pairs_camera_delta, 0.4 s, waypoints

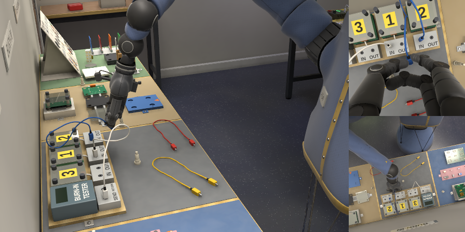R -201 20 1390, -27 89 38, -1 -39 92, 0, tips 0 -7 171, 15 18 179, -15 -25 119. Base. Camera 720, -4 -90 -42

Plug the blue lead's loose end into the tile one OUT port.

position x=-35 y=+1 z=-22 rotation rx=-14.2 ry=-15.5 rz=+17.6 thumb thumb_x=+0 thumb_y=+8 thumb_z=-4 index index_x=+0 index_y=-19 index_z=-7 middle middle_x=+0 middle_y=+0 middle_z=-1 | base forward=+0 left=+0 turn_left=+0.0
